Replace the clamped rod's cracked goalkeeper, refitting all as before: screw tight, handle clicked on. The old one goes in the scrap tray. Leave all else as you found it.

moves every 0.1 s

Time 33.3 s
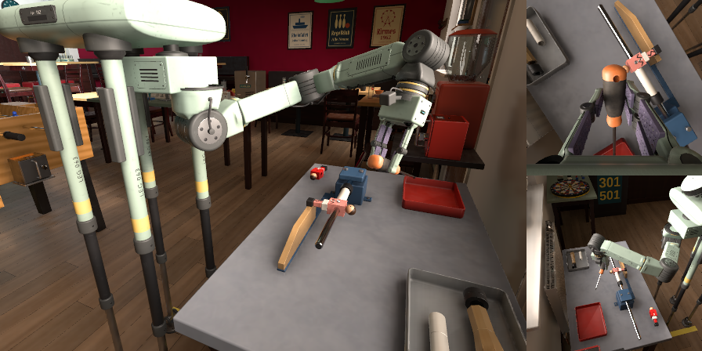C521 R566552407467593481450500587032e533519488

R487478502491519517500e504490488
R486478502492515518500e505492487
R485478502492509519500e504494490
R485479502493504520500e504503494
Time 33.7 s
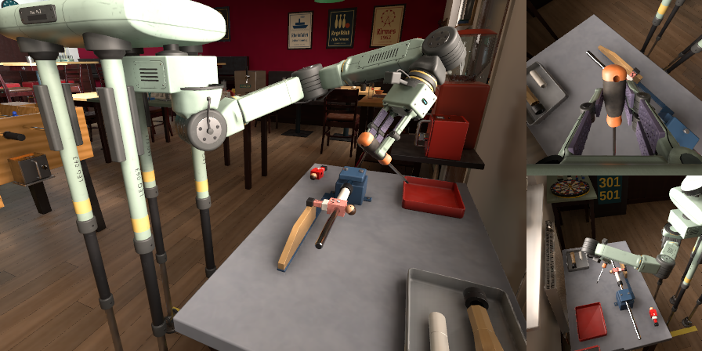C521 R560542408441577478466501594032e534515484

R485480503493502521500e505510496
R485483503493501521500e503510500
R485485503493500521500e499503503
R485486502493499521500e496499506
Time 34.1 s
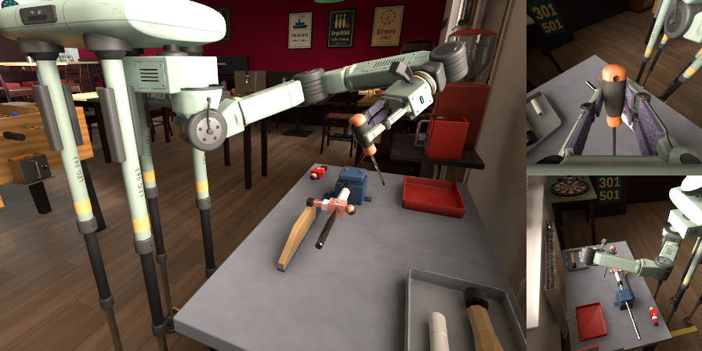C521 R553535409420553472467501594032e535518484

R485488502492495521500e495506513
R486490502492491520500
R488493502492485519500
R489496501491481517500e480530539
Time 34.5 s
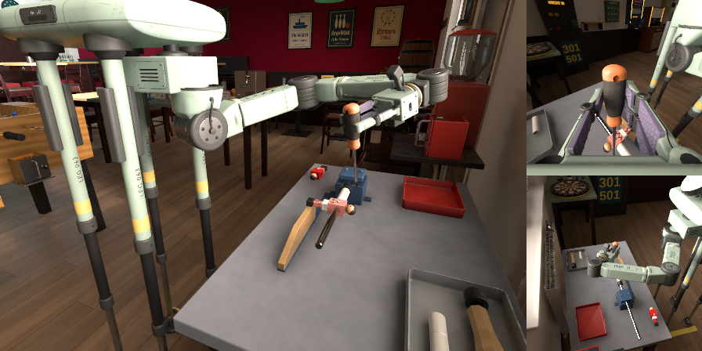C521 R548531409415525454452500588032e531523493

R490500501491481514500e476529539
R492503501492482512500
R495508500494487508500
R497511500496492505500
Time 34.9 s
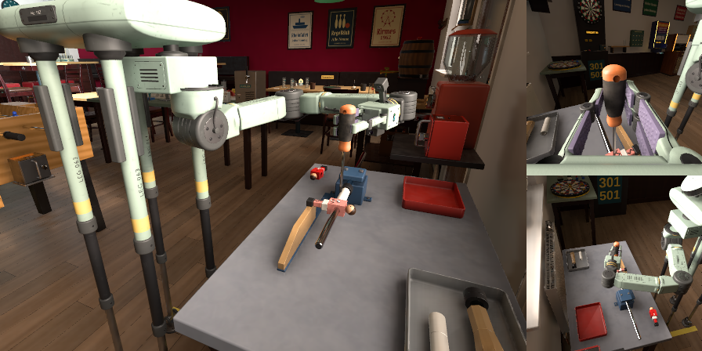C521 R545533409425506434434500575032e522534507

R499509500
hold
hold
hold
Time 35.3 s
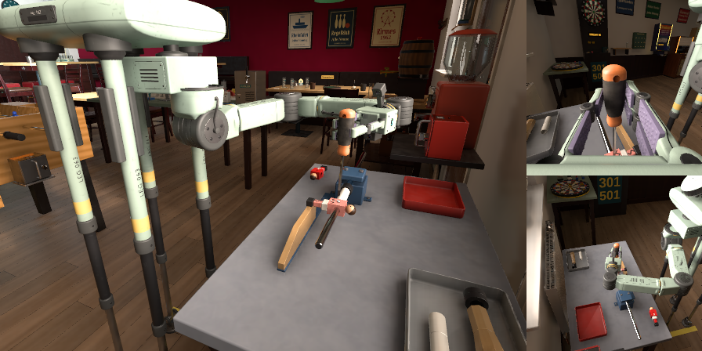C521 R545535409426505433433500574032e520536508

R500504499
R500508498
R500509498500499500500
R500507499
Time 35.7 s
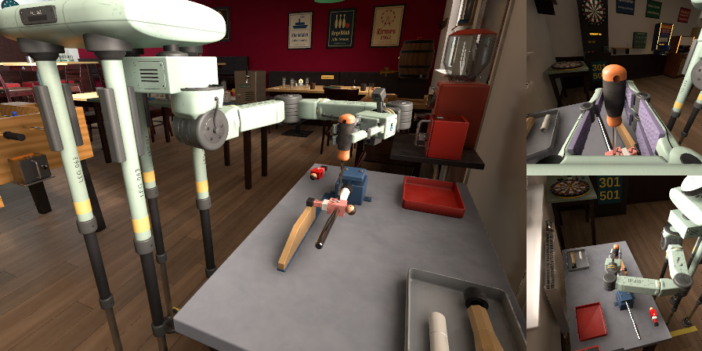C521 R545538409426505433432500574032e521538508

R499504501500494500500e489499510
R499502501500489500500
R499502501500484500500
R499502500501481500500
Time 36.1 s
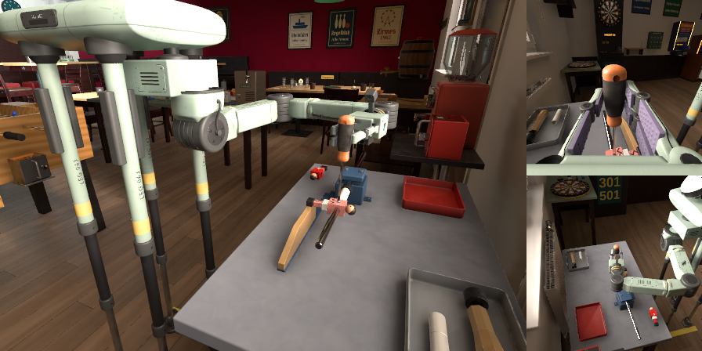C521 R544538409439505421421500561032e514538514

R499501501501479500500
R499501501501479500500e460497526
R499501501500479500500
R499502501501479500500e459494520
